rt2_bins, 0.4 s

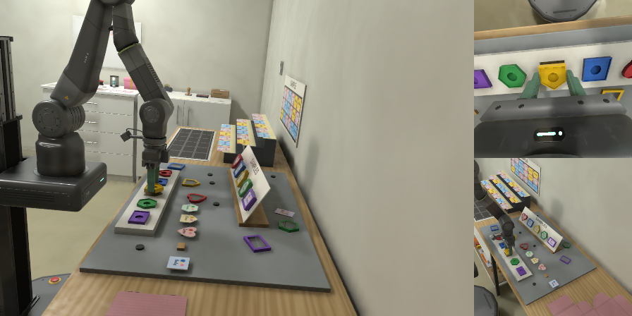R 385 -101 61, 1 0 -100, 0 100 0, 49. Base. Camera 597 -1148 487, 3 96 -29, 99 0 10

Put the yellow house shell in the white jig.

0 128 128 117 128 128 128 106 128 128 128
